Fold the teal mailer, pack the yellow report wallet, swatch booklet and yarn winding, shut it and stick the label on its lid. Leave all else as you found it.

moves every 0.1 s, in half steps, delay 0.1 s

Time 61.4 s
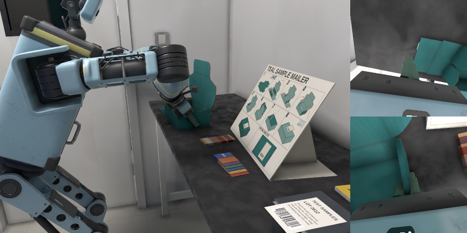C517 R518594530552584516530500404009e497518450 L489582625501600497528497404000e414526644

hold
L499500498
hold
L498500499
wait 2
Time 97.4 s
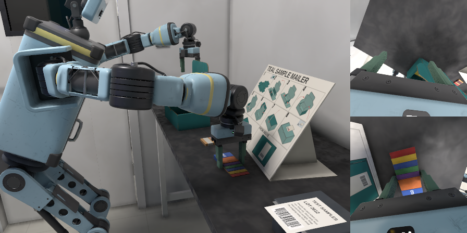C517 R539597441500600500404500471062e476524400 L516550616500600501561501421110e443509633

hold
R500500500500500500496
hold
R500500500500500500496
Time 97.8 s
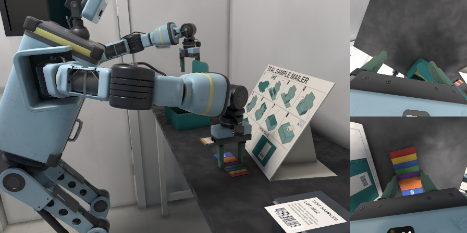C517 R539597441500600500404500471056e476524400 L516550616500600501561501421110e443509633

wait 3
R499464502
R495430509e499470498
R488428536e503466505
R476448566e510472515
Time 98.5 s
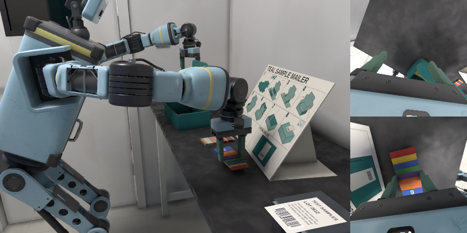C517 R539590442500600500404500471056e475521400 L516550616500600501561501421110e443509633

R468464593
R461476610
R460480615
R459480617
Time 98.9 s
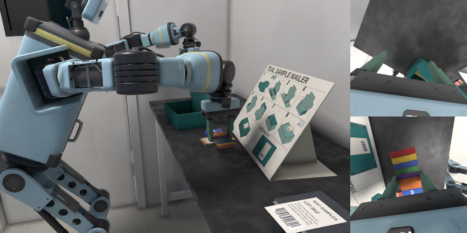C517 R532581461500600500404500471056e479517405 L516550616500600501561501421110e443509633

R457480617e533484561
R457480617500498500500e533482569
R460480615e531478575
R460482615
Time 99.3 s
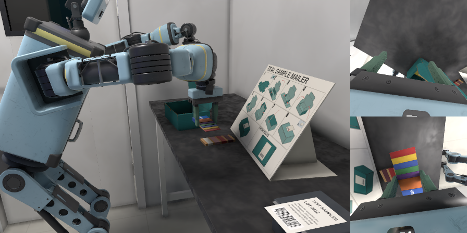C517 R523577486500600499404500471056e486513419 L516550616500600501561501421110e443509633

R460482615
R460482615
R460486615
R459492617e510490600
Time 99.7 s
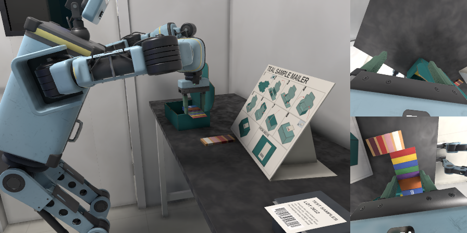C517 R514573511500600499404499471056e492510438 L516550616500600501561501421110e443509633

R461498618502498499500e502492604
R464502617
R465504611
R468502599
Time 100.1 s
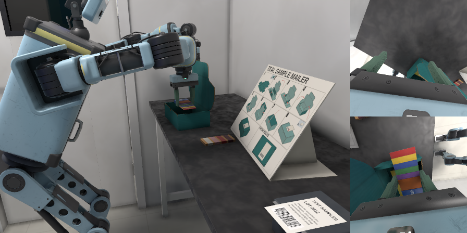C517 R506572536500600500405500470056e493509461 L516550616499600501561501421110e443509633

R478502564
R489502532
R499500510
hold
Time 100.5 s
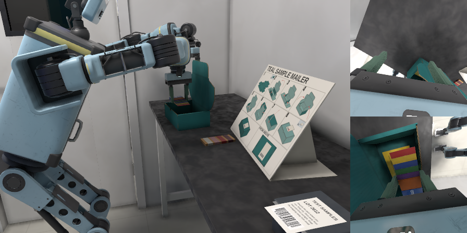C517 R501573552500600500405500470056e490511475 L516550616500600500561501421110e443509633

hold
hold
R514512508
R527526514
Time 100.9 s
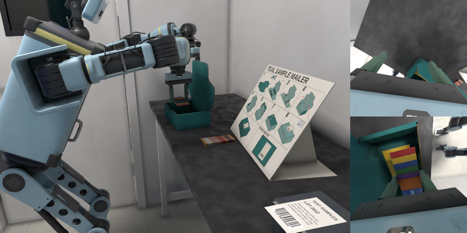C517 R501573552500600500405500470056e490511476 L516550616500600501561501421110e443509633

R523544513
R512558508
R505564504500500500500
R502562501
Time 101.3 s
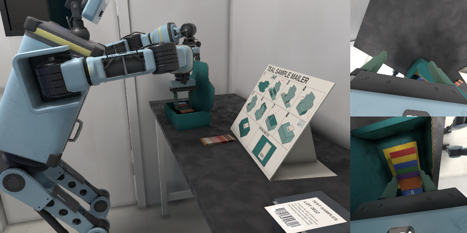C517 R505583554500600500405500470056e490516479 L516550616500600501561501421110e443509633

R500550500
R500538500500500500516
R500520500
hold
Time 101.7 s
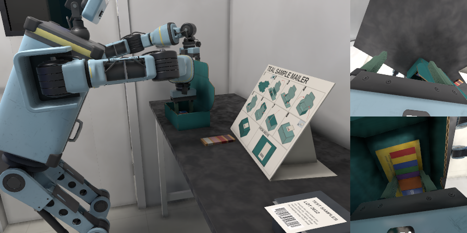C517 R505593554500600500405500470063e490523480 L516550616500600501561501421110e443509633

hold
hold
hold
R500464500
R501428498
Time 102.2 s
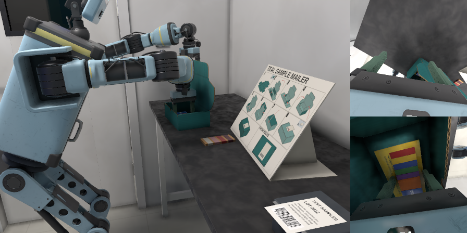C517 R505593554500600500405499470072e490523480 L516550616500600501561501421110e443509633

R500412494
R498420479500498500523e502446478
R498438446500486500500e510452443
R500460411500470500500e517470409
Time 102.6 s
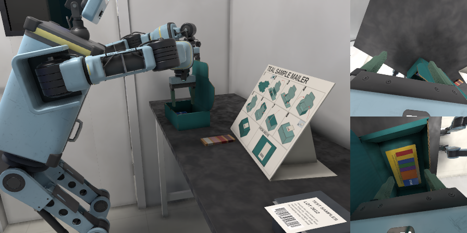C517 R505575551500600500405500468087e490513477 L516550616500600500561501421110e443509633

R504480389499452502500
R508494380499440502500
R514504381498434501500
R520508383498432501500
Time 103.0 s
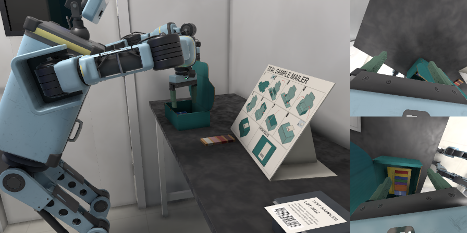C517 R506571527500600500423500436095e493510454 L516550616500600500561501421110e443509633

R531512386499434502500
R541516391500434500500
R548522393498434499500e480516416
R550524395498434501500e477514425
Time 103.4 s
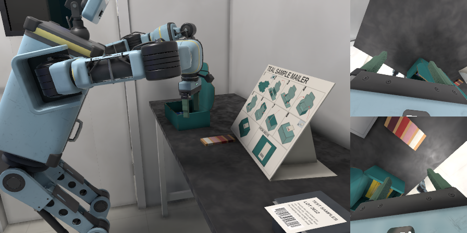C517 R513574503500600501464501407095e491513431 L516550616500600501561501421110e443509633

R551520400498438501500e476512435
R545518411498444499500
R529512442500462500500
R514508471500482500500
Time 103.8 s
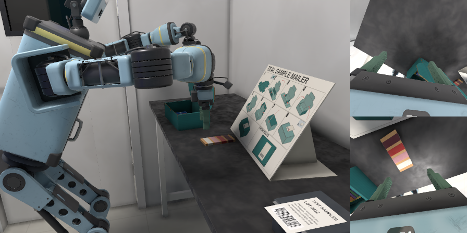C517 R524578483500600500506500400095e486516417 L516550616500600501561501421110e442508633

hold
R500500500498498499500
hold
R500500500
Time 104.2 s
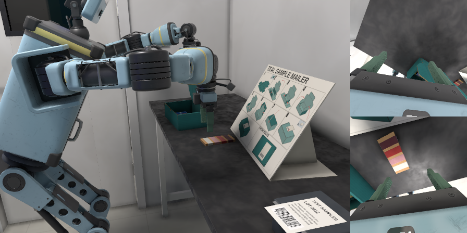C517 R524579481500600500512500401095e485517415 L516550616500600501561501421110e443508633

R503500503
R522500519500492500500
R540500536500482500500
R546500544500478500500
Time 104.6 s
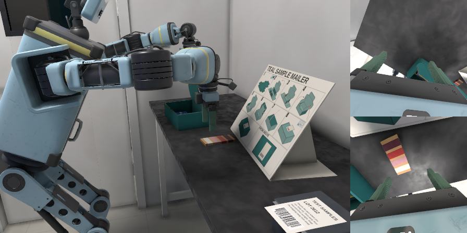C517 R528579483500600500516500401095e486517417 L516550616500600501561501421110e443508633

R541500540500480500500
R528500526500486500500
R513500512
R505498504501498498500
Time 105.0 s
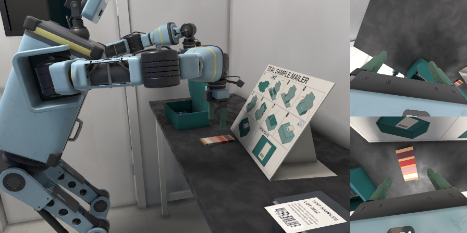C517 R535579491499600500528500404095e490518428 L516550616500600501561501421110e443508633

hold
R500500500
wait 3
R501500498
hold
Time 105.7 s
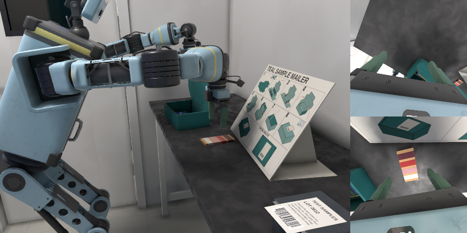C517 R535579491500600500529500404095e491518428 L516550616500600501561501421110e443508633

hold
hold
R501528498
R502556499
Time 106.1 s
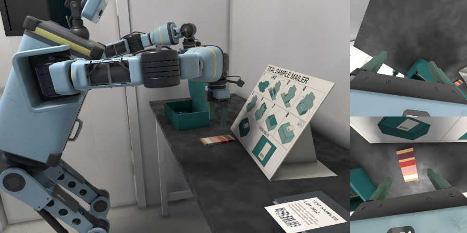C517 R535579491500600500529500404095e491518428 L516550616500600501561501421110e443508633

R502566499
R502558501500502500500
R500552500
R500544500
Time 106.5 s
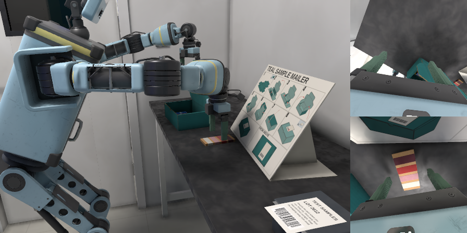C517 R536592490500600500528500404095e491524429 L516550616500600501561501421110e443508633

R500526500
hold
hold
R500498500500500500496
hold
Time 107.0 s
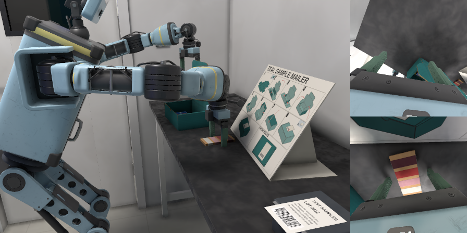C517 R536597491500600500528500404095e491527429 L516550616500600501561501421110e443508633

R500500500500500500496
R500500500500500500496
hold
R500500500500500500496
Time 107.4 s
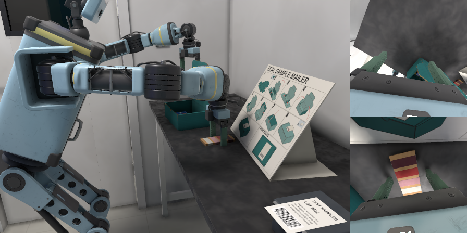C517 R536597490500600500528500404087e491527429 L516550616500600501561501421110e443508633

hold
R500500500500500500496
hold
R500500500500500500496
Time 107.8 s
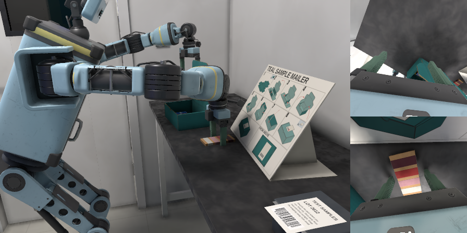C517 R536597490500600500528500404079e491527429 L516550616500600501561501421110e443508633

hold
R500500500500500500496
hold
R500500500500500500496
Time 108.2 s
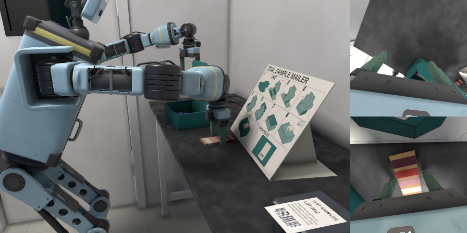C517 R536597490500600500528500404071e491527429 L516550616500600501561501421110e443508633

hold
R500500500500500500496
hold
R500500500500500500496
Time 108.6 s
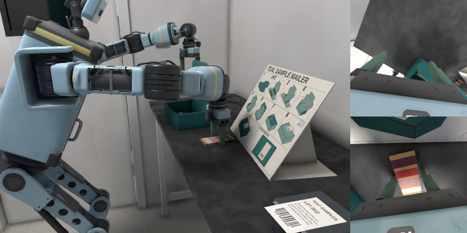C517 R536597490500600500528500404063e491527429 L516550616500600501561501421110e443508633

hold
R500500500500500500496
hold
R500500500500500500496
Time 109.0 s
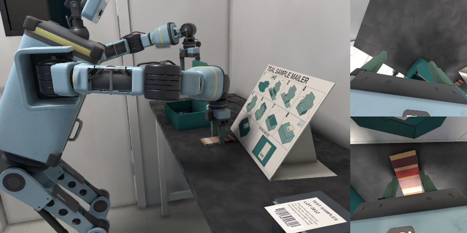C517 R536597490500600500528500404055e491527429 L516550616500600501561501421110e443508633

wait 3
R500500500500500500506
hold
hold
R498464501e499474496
R493428504500502500500
R472416519500520500500
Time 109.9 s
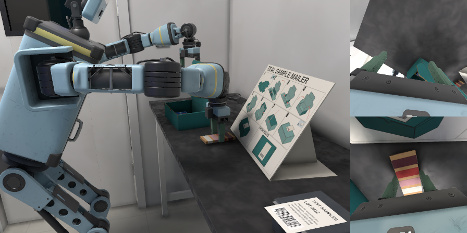C517 R536592491501600500527500404054e491525429 L516550616499600501561501421110e443509633

R449426536499542502500
R430436551500558500500
R422446564500568500500
R426460579502572501500e507468541
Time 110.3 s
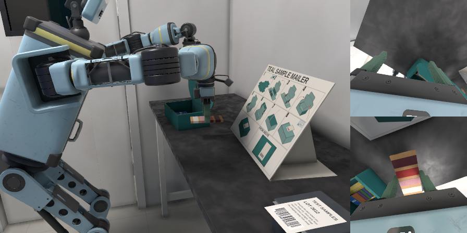C517 R524577499501600500494500400054e491517429 L516550616500600501561501421110e443509633

R437474593502572501500
R448488606502572501500
R458496615502572501500
R461502618500572500500
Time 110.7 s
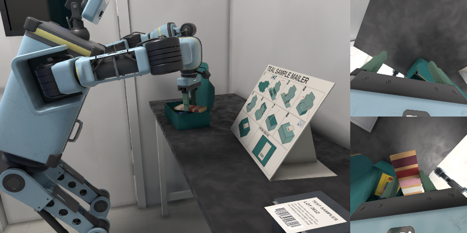C517 R511572520500600500444500417054e493511442 L516550616500600501561501421110e443509633

R463504618500572500500e496494613
R465504613502568499500e488490604
R468502599502560499500
R478502564502540499500
